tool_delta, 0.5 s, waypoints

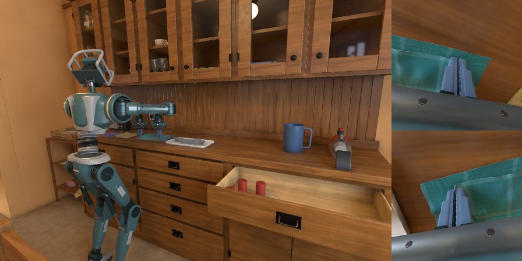R -306 386 1706, 0 100 1, -94 -1 35, 2. L -478 387 1758, 0 100 0, -94 0 35, 2. Base. Camera 599, -1 20 98, 100 3 0

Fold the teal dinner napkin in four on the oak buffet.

R503501502500500500501 L503500501500500500501 B500500500
